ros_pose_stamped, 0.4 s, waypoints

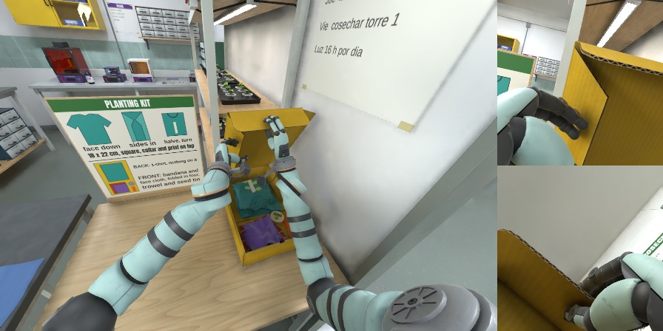R 533 -313 1210, 94 3 34, -34 6 94, 0, tips 13 40 103, 18 51 103, 4 50 104. L 546 -238 1129, 39 -87 -31, -87 -23 -44, 45, tips 13 -11 104, 18 -69 106, 4 -68 105. Base. Head -27 30. Camera 131 -43 1401, 71 -39 -58, -45 -89 5
right_pose: {position: {x: 0.5333, y: -0.3133, z: 1.2104}, orientation: {x: 0.386, y: 0.428, z: 0.568, w: 0.588}}
right_gripper: {position: 0.0000}
right_thumb: {thumb_x: 0.0132, thumb_y: 0.0400, thumb_z: 0.1029}
right_index: {index_x: 0.0178, index_y: 0.0505, index_z: 0.1028}
right_middle: {middle_x: 0.0040, middle_y: 0.0502, middle_z: 0.1042}
left_pose: {position: {x: 0.5463, y: -0.2376, z: 1.1292}, orientation: {x: 0.554, y: -0.589, z: 0.555, w: 0.194}}
left_gripper: {position: 0.0447}
left_thumb: {thumb_x: 0.0126, thumb_y: -0.0108, thumb_z: 0.1042}
left_index: {index_x: 0.0177, index_y: -0.0685, index_z: 0.1056}
left_middle: {middle_x: 0.0039, middle_y: -0.0676, middle_z: 0.1053}
base: {forward: 0.0000, left: 0.0000, turn_left: 0.000}
head: {pan: -0.469, tilt: 0.525}

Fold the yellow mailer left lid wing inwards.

right_pose: {position: {x: 0.5335, y: -0.3123, z: 1.2100}, orientation: {x: 0.385, y: 0.428, z: 0.569, w: 0.587}}
right_thumb: {thumb_x: 0.0156, thumb_y: 0.0558, thumb_z: 0.0949}
right_index: {index_x: 0.0175, index_y: 0.0434, index_z: 0.0998}
right_middle: {middle_x: 0.0042, middle_y: 0.0374, middle_z: 0.0973}
left_pose: {position: {x: 0.5513, y: -0.2473, z: 1.1317}, orientation: {x: 0.564, y: -0.574, z: 0.562, w: 0.190}}
left_gripper: {position: 0.0461}
left_thumb: {thumb_x: 0.0127, thumb_y: -0.0107, thumb_z: 0.1042}
left_index: {index_x: 0.0187, index_y: -0.0706, index_z: 0.1060}
left_middle: {middle_x: 0.0040, middle_y: -0.0674, middle_z: 0.1053}
